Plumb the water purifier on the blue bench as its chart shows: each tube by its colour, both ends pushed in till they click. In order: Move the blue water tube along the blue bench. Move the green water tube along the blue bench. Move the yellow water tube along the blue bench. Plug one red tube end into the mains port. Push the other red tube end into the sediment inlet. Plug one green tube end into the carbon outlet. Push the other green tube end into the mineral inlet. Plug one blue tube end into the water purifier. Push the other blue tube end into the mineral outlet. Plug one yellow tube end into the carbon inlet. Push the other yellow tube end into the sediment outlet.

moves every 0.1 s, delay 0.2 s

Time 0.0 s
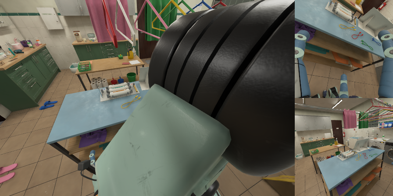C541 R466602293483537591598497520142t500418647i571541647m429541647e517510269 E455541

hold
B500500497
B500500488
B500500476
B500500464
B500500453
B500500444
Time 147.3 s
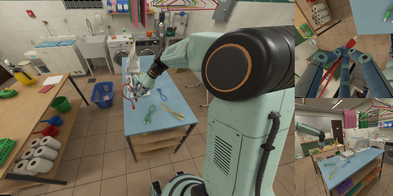C545 R485599355443581484568536436000t500493648i504502647m494508648e541518287 E488546

B502539500
B502539500
B501538500
B501538500
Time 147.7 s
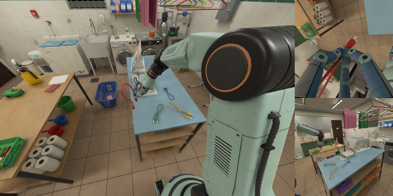C545 R485599355443581484568536436000t500493648i504502647m494508648e541518287 E488546

B502537499
B502536499
B502535500
B502534500
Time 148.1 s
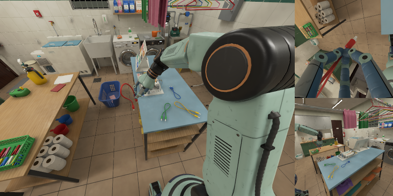C545 R485599355443581484568536436000t500493648i504502647m494508648e541518287 E488546

B501533500
B501531500
B501529500
B501528500
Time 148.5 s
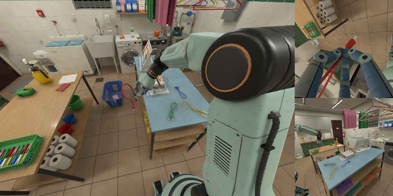C545 R485599355443581484568536436000t500493648i504502647m494508648e541518287 E488546

B501526500
B502524500
B501522500
B501520500
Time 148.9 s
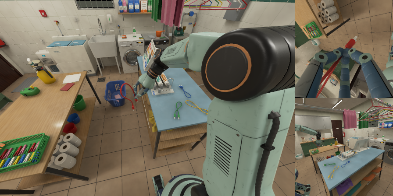C545 R485599355443581484568536436000t500493648i504502647m494508648e541518287 E488546

B501518500
B501516500
B500513499
B500511499
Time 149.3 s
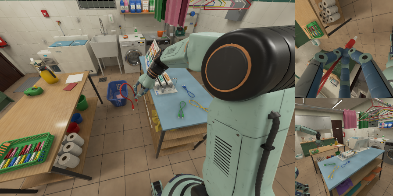C545 R485599355443581484568536436000t500493648i504502647m494508648e541518287 E488546

B501509500
B501507501
B500504500
hold
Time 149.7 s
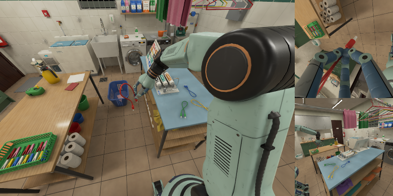C545 R485599355443581484568536436000t500493648i504502647m494508648e541518287 E488546

B500501498
B500503495
B500506490
B500509486
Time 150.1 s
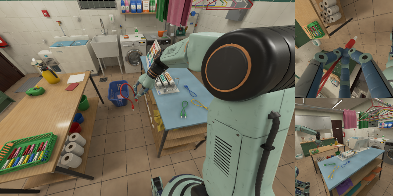C545 R485599355443581484568536436000t500493648i504502647m494508648e540518287 E488546

B500512482
B501514478
B501516474
B501518470
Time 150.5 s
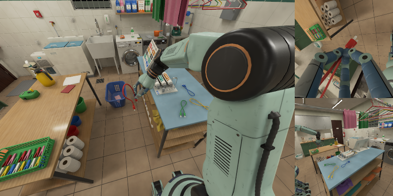C545 R485599355443581484568536436000t500493648i504502647m494508648e541518287 E488546

B500520466
B501522464
B501524460
B501527456
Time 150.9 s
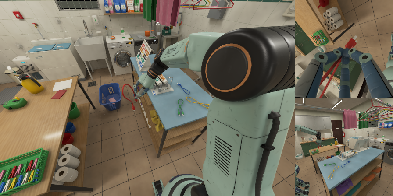C545 R485599355443581484568536436000t500493648i504502647m494508648e540518287 E488546

B501528453
B502530450
B502532448
B502533445
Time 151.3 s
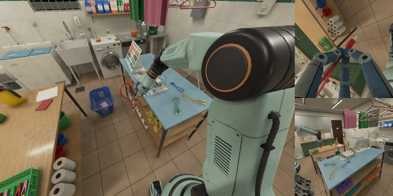C545 R485599355443581484568536436000t500493648i504502647m494508648e541518287 E488546

B502534443
B502536441
B502537439
B503538437
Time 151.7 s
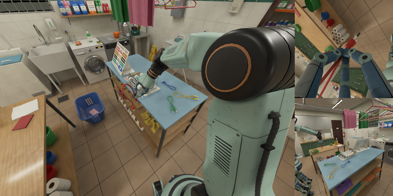C545 R485599355443581484568536436000t500493648i504502647m494508648e540518287 E488546

B503538436
B502539436
B502539435
B503539435
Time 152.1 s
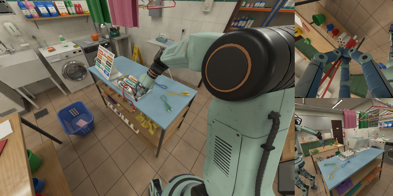C546 R485599355443581484568536436000t500493648i504502647m494508648e541518287 E488546

B503540435
B503540435
B503540434
B502539434
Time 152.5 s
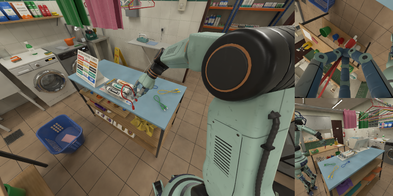C545 R485599355443581484568536436000t500493648i504502647m494508648e541518287 E488546

B502538436
B502538438
B503537439
B503536440
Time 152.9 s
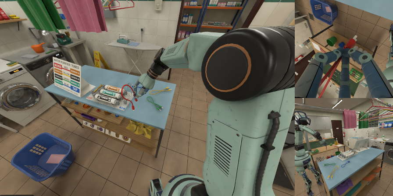C545 R485599355443581484568536436000t500493648i504502647m494508648e541518287 E488546

B502534443
B501534444
B502532447
B502531450
